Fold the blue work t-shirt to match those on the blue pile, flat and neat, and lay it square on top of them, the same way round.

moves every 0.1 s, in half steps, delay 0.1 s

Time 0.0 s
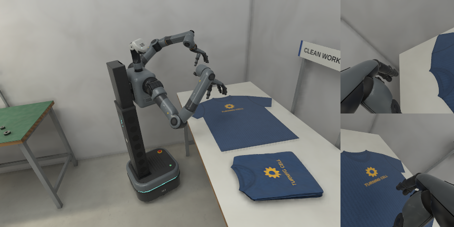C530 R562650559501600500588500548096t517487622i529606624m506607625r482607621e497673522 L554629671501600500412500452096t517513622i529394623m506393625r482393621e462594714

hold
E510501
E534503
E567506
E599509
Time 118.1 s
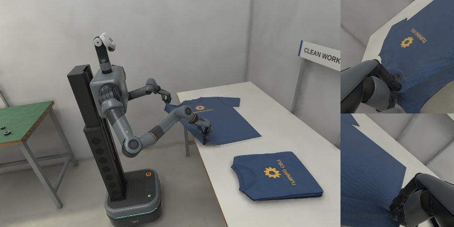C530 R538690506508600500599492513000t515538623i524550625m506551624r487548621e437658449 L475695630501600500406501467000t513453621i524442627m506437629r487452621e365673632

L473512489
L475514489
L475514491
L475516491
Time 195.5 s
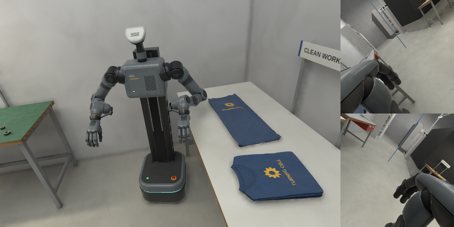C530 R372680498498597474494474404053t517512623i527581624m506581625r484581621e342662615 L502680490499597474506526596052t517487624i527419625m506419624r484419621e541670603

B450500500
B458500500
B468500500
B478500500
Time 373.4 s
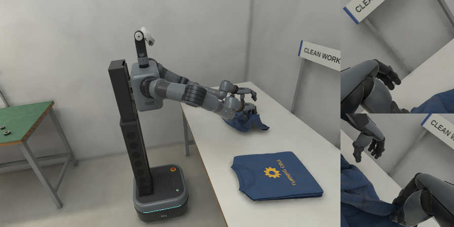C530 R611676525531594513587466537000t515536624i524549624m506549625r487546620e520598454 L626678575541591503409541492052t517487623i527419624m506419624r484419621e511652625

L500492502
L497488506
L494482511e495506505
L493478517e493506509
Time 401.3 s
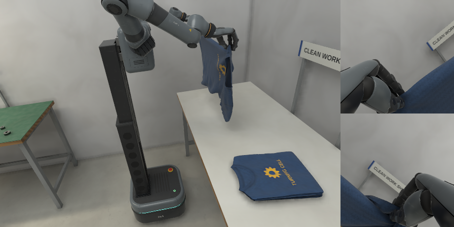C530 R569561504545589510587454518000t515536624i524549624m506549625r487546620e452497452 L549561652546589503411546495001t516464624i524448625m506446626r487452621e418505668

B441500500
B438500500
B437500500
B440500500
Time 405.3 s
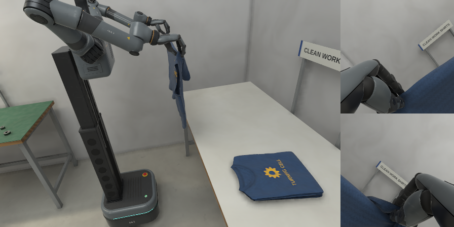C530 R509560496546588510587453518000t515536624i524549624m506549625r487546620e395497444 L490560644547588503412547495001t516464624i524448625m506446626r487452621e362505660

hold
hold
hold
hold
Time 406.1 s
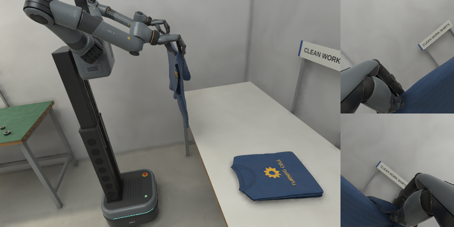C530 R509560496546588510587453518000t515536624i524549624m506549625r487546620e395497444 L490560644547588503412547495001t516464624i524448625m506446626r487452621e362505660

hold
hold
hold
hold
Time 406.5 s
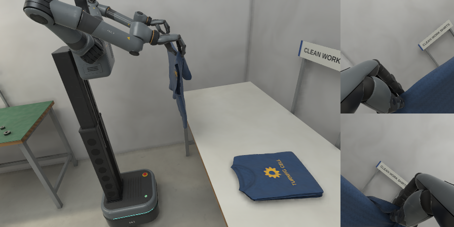C530 R509560496546588510587453518000t515536624i524549624m506549625r487546620e395497444 L490560644547588503412547495001t516464624i524448625m506446626r487452621e362505660

hold
hold
hold
hold
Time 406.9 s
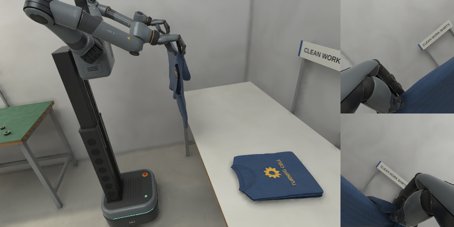C530 R509560496546588510587453518000t515536624i524549624m506549625r487546620e395497444 L490560644547588503412547495001t516464624i524448625m506446626r487452621e362505660

hold
hold
R502506498e500506500 L500506502e500508500
R502516498e500516500 L500516502e500516500
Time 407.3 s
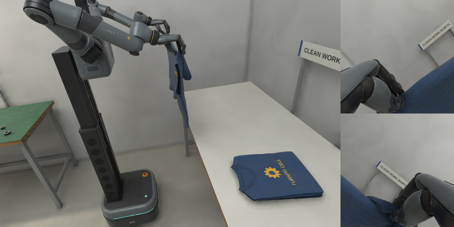C530 R509560496546588510587453518000t515536624i524549624m506549625r487546620e395497444 L490560644547588503412547495001t516464624i524448625m506446626r487452621e362505660

R500524500e500526500 L502524502e502526500
R500532500e500534500 L502532502e500534500
R500542500e502542498 L500542502e502542502
R500548498e505546495 L500548502e501546506
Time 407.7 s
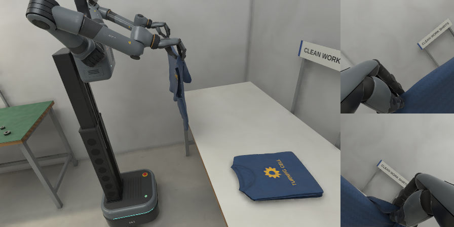C530 R509566496546588510587453518000t515536624i524549624m506549625r487546620e395502444 L490565644547588503412547495001t516464624i524448625m506446626r487452621e362511660

R500548498e507546493 L500548500e503546507
R502544498e505542497 L500544500e501542504
R500538498e500538500 L500540502e500540500
R500536498e497536504 L500536502e500538498
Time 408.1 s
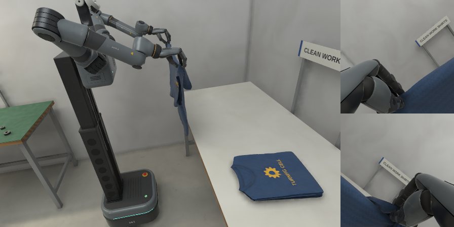C530 R510576496546588510587453518000t515536624i524549624m506549625r487546620e397512442 L490576644547588503412547495001t516464624i524448625m506446626r487452621e362521662

R500536500e498538502 L500536502e500538498
R500540500e500540500 L500540502e500540500
R500540500e498540502 L500540502e500540500
R500540498e498540502 L500540500e498540498
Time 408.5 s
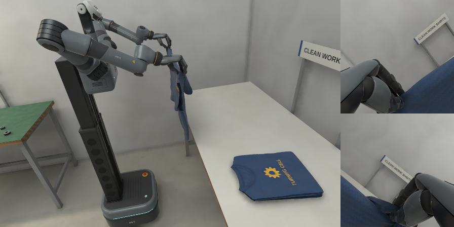C530 R510585496546588510587453518000t515536624i524549624m506549625r487546620e396521443 L490585644547588503412547495001t516464624i524448625m506446626r487452621e362529661

R500542498e498542500 L500542500e500542500
R498544498e500542498 L498544502e500544502
R498540498e500540500 L498540502e500540500
R500536500e500538502 L500536500e500538498
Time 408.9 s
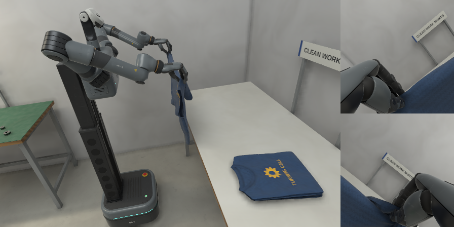C530 R510594496546588510587453518000t515536624i524549624m506549625r487546620e396530442 L490594644547588503412547495001t516464624i524448625m506446626r487452621e362539662

R500538500e500538502 L500538502e500540498
R500540498e500540500 L500540502e500542500
R500538498e498538502 L500538502e500538498
R500536500e498538502 L500536500e500538498
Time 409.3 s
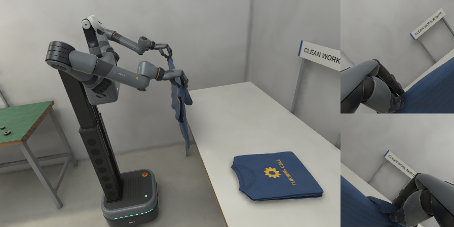C530 R510603496546588510587453518000t515536624i524549624m506549625r487546620e396539442 L490603644547588503412547495001t516464624i524448625m506446626r487452621e362548662

R500540500e500540500 L500540500e500540500
R500542498e500542500 L500542500e500542500
R500542498e500542500 L500542502e498542500
R500540498e498540502 L500540502e498540500
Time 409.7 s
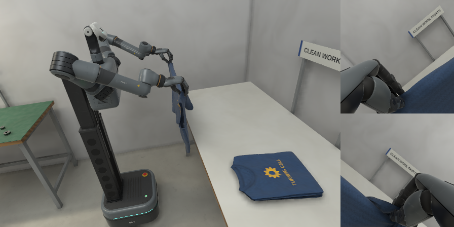C530 R510612496546588510587453518000t515536624i524549624m506549625r487546620e396548443 L490612644547588503412547495001t516464624i524448625m506446626r487452621e362557661

R498540500e498540502 L498540502e498540500
R498536500e497538504 L498536502e498538498
R500530500e495534507 L500530500e497534493
R500520498e493524507 L500520500e497524492
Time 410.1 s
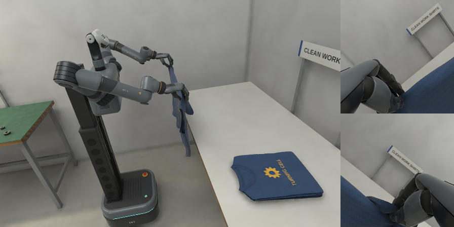C530 R509621496546588510587453518000t515536624i524549624m506549625r487546620e396557443 L490621644547588503412547495001t516464624i524448625m506446626r487452621e362566661

R500510498e495514503 L500512502e499512496
Re500504500
hold
hold
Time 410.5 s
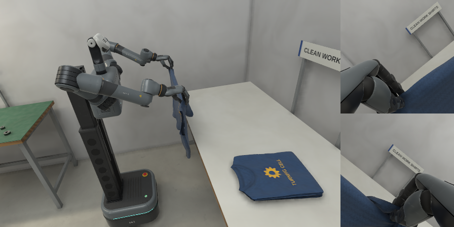C530 R510624496546588510587453518000t515536624i524549624m506549625r487546620e395561444 L490624644547588503412547495001t516464624i524448625m506446626r487452621e362569660

hold
hold
hold
hold
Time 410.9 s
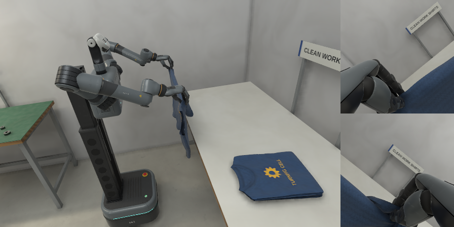C530 R510624496546588510587453518000t515536624i524549624m506549625r487546620e395561444 L490624644547588503412547495001t516464624i524448625m506446626r487452621e362569660

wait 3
R506508501500500498500 L506508503500500498500
R512518502 L514516504
R516524502501502496500 L521522505501502496500
R518524505501502496500 L523526507501502496500
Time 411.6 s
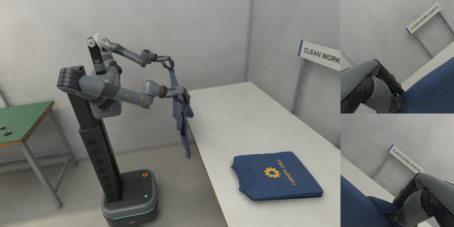C530 R511626496547588510586452518000t515536624i524549624m506549625r487546620e398563442 L492626644548588503412548495001t516464624i524448625m506446626r487452621e364571663

R520526505501502496500 L525526508499502496500
R520526505501502494500 L525526510499502494500
R521528505501502494500 L525528508501502494500
R523530505499502494500 L527530506501502494500
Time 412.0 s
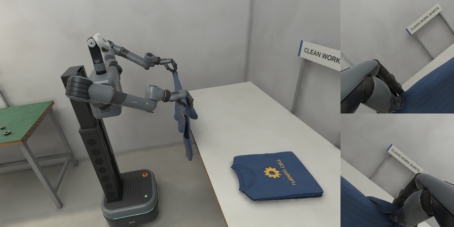C530 R516632498550586510584449516000t515536624i524549624m506549625r487546620e406569436 L498632646551586502414551497001t516464624i524448625m506446626r487452621e369578669

R523532505499502494500 L531534509501502494500
R523534507501502494500 L533534509501502494500
R525534508501502492500 L533536509501502492500
R525534508501502492500 L533536509499502492500
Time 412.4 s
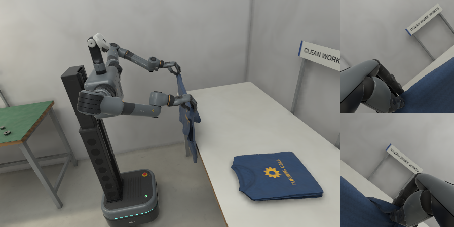C530 R521639499554584510582445514000t515536624i524549624m506549625r487546620e415583430 L505639648555584501416555498001t516464624i524447625m506446626r487452621e377584673

R527536508501502492500 L533536509499502494500
R527536508501502492500 L535536511501502494500
R527538508501502492500e525584496 L537538511501502492500
R529538508501502492500 L537538509499502492500
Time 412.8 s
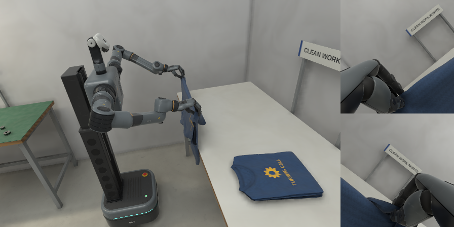C530 R528647501559580509579440512000t515536624i524549624m506549625r487546620e422601427 L513647649559581500419559500001t516464624i524447625m506446626r487452621e386590676

R529536508501502492500 L535538509499502492500
R527536508501502494500 L537538509501502492500
R527534508500502498500 L537536509500502498500
R529534508497502504500 L537534509499502504500
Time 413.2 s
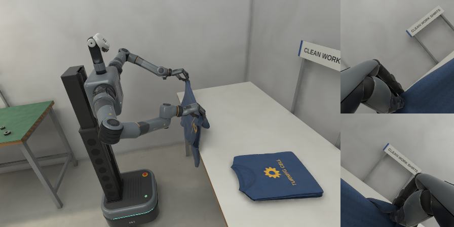C530 R534655502562578509577437510000t515536624i524549624m506549625r487546620e427617428 L521655651564577499423564501001t516464624i524447625m506446626r487452621e394598678

R531534509497500506500 L539534510501500506500
R529534508499500506500 L539534508501500506500e539522496
R527532506499500506500 L537532507501500506500
R527530506499500506500 L535532509501500506500
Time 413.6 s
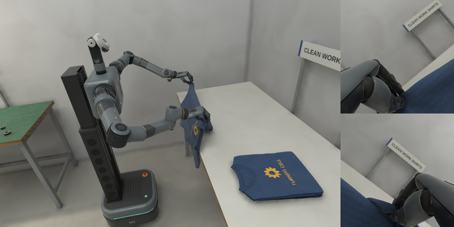C530 R541663504559580508580440510000t515536624i524549624m506549625r487546620e432626432 L530663653560580499420560502001t516464624i524447625m506446626r487452621e403605677

R527530506499500506500 L535532509499500508500
R527530508499500506500 L535530507499500506500
R527528506499502506500 L533528507501502506500e528542490
R524528503499502506500 L531528507501502506500e522546489
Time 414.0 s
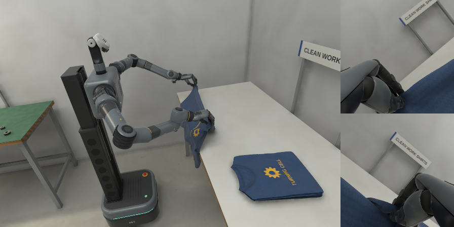C530 R547670506555583507582444510000t515536624i524549624m506549625r487546620e437631436 L538670654556583498417556502001t516464624i524447625m506446626r487452621e411611675

R521526505499500506500 L529526508501500504500e526540488
R521524505499500506500 L529524506501500504500e528534486
R521520505499500504500 L529522506499500504500
R520522505499500504500 L527522506499500504500
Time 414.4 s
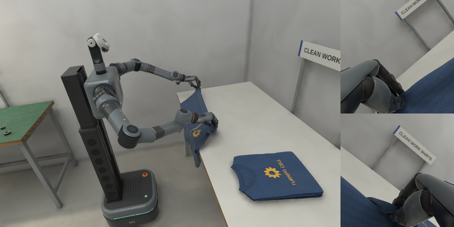C530 R552676507551586507585448510000t515536624i524549624m506549625r487546620e441634439 L545676656552585498415552503001t516464624i524447625m506446626r487452621e416620673

R518520505497500504500 L523520505501500504500
R516518502497500504500 L521518505501500504500
R516516502499500504500 L520516503
R514512502 L518514503500500502500
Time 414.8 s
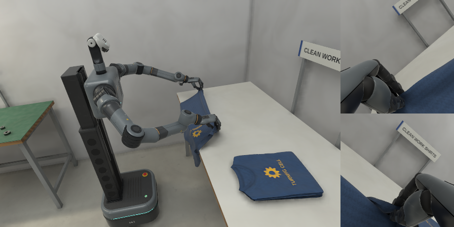C530 R556681508549587506587451511000t515536624i524549624m506549625r487546620e445637443 L550681657549587498413549503001t516464624i524447625m506446626r487452621e421627669

R506508501e507498505 L510508503
hold
hold
hold
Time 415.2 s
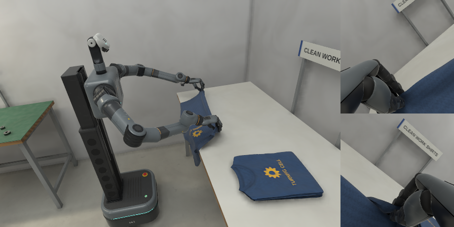C530 R557682508548588506587452510000t515536624i524549624m506549625r487546620e446637444 L552682657548588498412548503001t516464624i524447625m506446626r487452621e423630667

L500498500
hold
hold
hold
hold
